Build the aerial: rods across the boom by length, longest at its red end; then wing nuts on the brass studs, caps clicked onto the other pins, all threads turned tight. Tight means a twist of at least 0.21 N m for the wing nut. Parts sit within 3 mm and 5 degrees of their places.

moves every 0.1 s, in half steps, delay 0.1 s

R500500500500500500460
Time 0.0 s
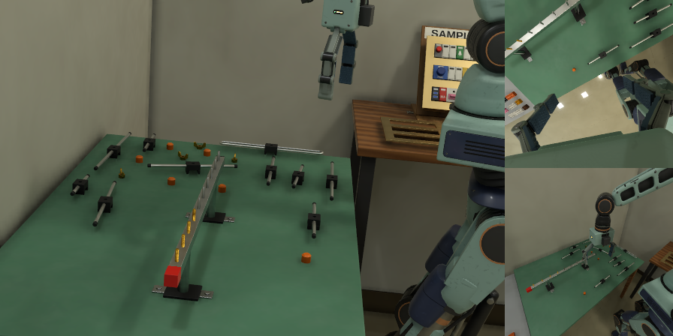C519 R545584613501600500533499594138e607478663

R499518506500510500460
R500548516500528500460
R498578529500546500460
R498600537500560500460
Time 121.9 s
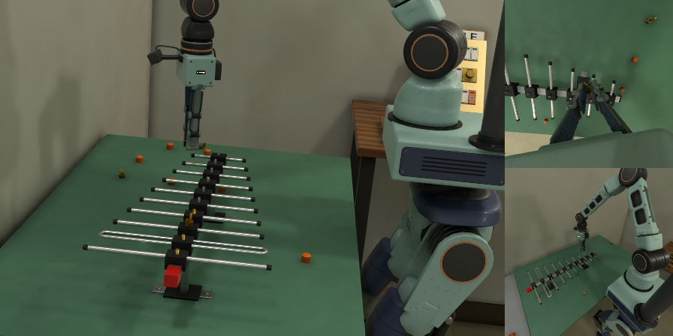C519 R477621635500600501461499592014e541494657

R515486374498450500500
R516490376500450500500
R513494374500450498500
R514496370498450498500
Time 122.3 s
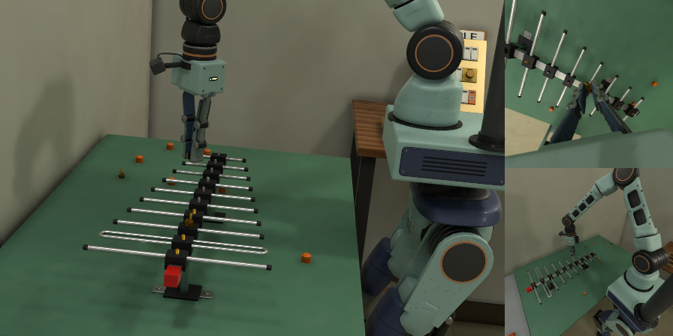C519 R480619607500600501429500570014e537495647

R513498374498452500500e471524459
R515504382498454500500
R514510395500458500500
R510508422500468500500
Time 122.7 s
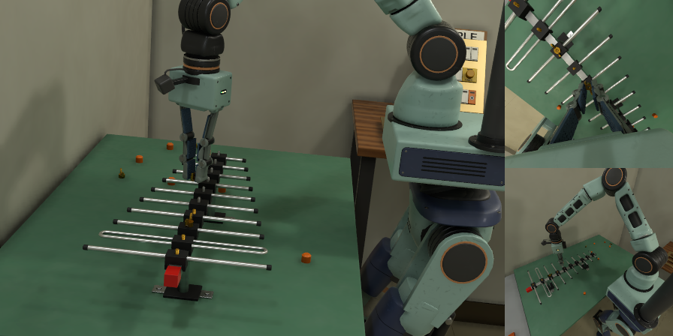C519 R483619581500600501409500542014e531501637

R505506450498480500500
R503502477498492500500
R501502494498498500500
hold
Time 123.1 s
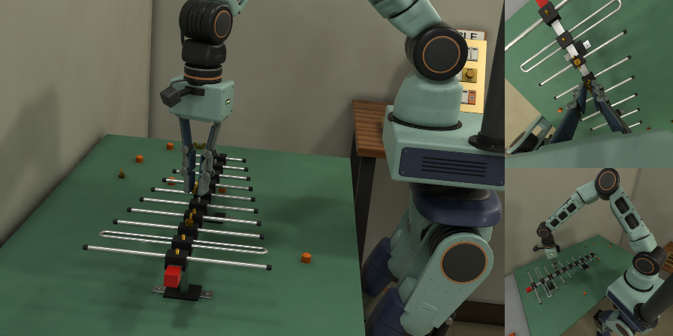C519 R484620574500600500406500533014e529503634

hold
R500514502
R498528502
R498532502
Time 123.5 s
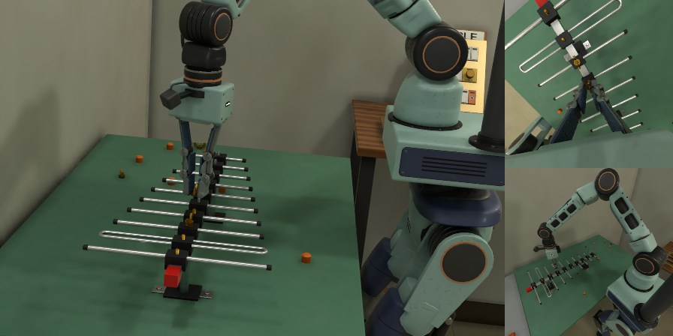C519 R484623574500600500406500533014e528504634

R500528502
R502522502
R500516500
R500510500
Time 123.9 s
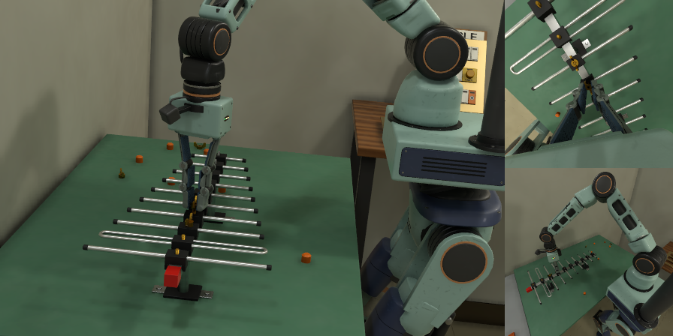C519 R484628575500600500406500533014e526506633

R500508500500508500500
R500504500500548500500
R500502500500592500500
R500502500500614500500e518484471
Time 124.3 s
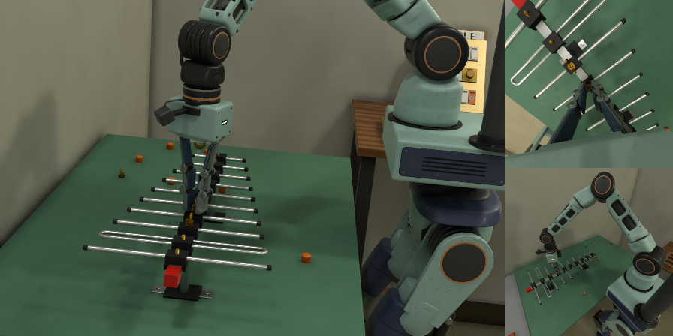C519 R484629575500600500423500564013e527505630

R500502500500616500500
R498502500500616500500
R498500500500606500500
R498500500500568502500
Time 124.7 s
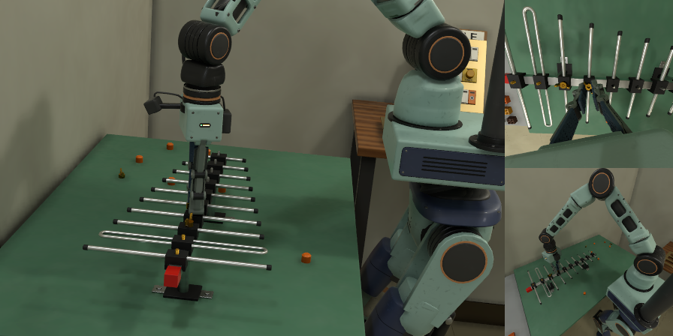C519 R485629574501600500497500600013e531502623

R498500502500524502500
hold
R498500502500500500500
R498500502500500500510
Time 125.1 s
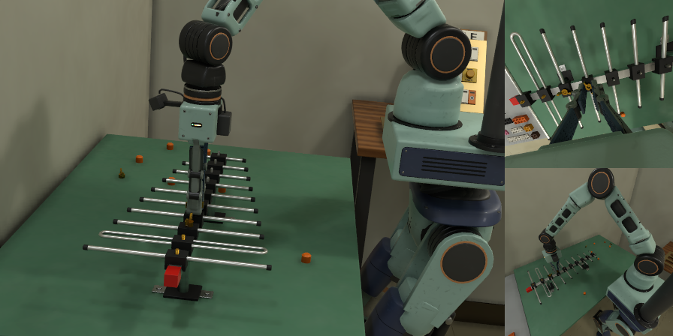C519 R485629574500600500508500600013e532502622

R498500502500500500508
hold
R500500498
R500498498
